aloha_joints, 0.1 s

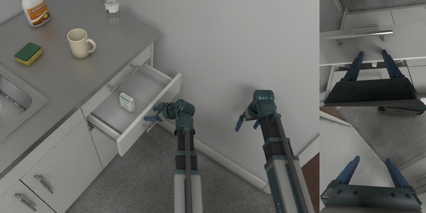R joints 9 52 80 0 -90 -9, 576 -258 655, 0 0 -100, 0 100 0, 80. L joints -11 50 73 -36 -68 63, 677 184 715, 47 47 -75, -71 71 0, 56. Torso joints 404. Camera -3 285 1755, 56 -12 -82, -16 -99 3
[-0.187, 0.050, 0.073, -0.635, -1.183, 1.102, 0.71, 0.162, 0.052, 0.080, -0.005, -1.570, -0.163, 1.00, 0.404]

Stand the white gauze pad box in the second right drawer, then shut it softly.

[-0.127, 0.062, 0.085, -0.618, -1.147, 1.049, 0.71, 0.162, 0.052, 0.080, -0.006, -1.570, -0.163, 1.00, 0.404]
